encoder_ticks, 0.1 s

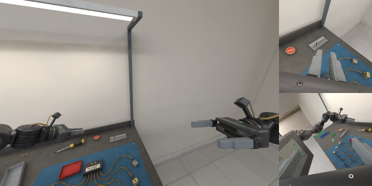R joints 52 47 -6 125 -59 41 -72, 397 -174 460, -11 99 -7, 96 9 -28, 110. L joints 25 71 -5 118 -55 -5 -90, 553 397 282, 75 -46 -48, -50 -86 4, 16. Torso joints 780. Base. Camera 143 9 669, 94 9 -32, 10 -99 0
2638,2587,1982,3466,1372,2516,1232,110,2336,2861,1996,3394,1417,1996,1023,16,780,0,0,2048

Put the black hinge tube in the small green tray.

2635,2588,1982,3465,1372,2517,1229,110,2500,2766,1858,3377,1299,1847,1116,16,781,0,0,2048
